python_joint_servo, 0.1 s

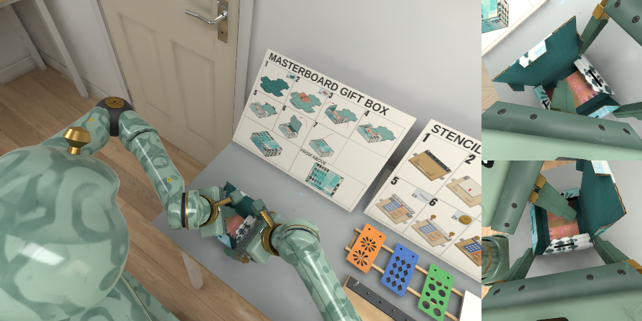R joints 58 42 -55 123 100 -85 0, 431 -60 22, 2 61 -79, 100 0 3, 110. L joints 94 18 -99 127 74 -109 95, 454 1 32, 56 -16 -81, -67 -66 -34, 0. Torso joints 208. Base. Camera 176 -185 748, 49 30 -82, 59 -81 6
right.servo_j([1.010, 0.734, -0.964, 2.147, 1.747, -1.478, 0.003])
right.gripper.move(0.110)
left.servo_j([1.645, 0.320, -1.725, 2.214, 1.298, -1.898, 1.656])
left.gripper.move(0.000)
torso.move(0.208)
base.move(0.000, 0.000, 0.000)

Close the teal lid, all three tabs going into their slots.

right.servo_j([0.971, 0.732, -0.948, 2.165, 1.668, -1.431, -0.003])
right.gripper.move(0.102)
left.servo_j([1.631, 0.320, -1.732, 2.195, 1.286, -1.883, 1.641])
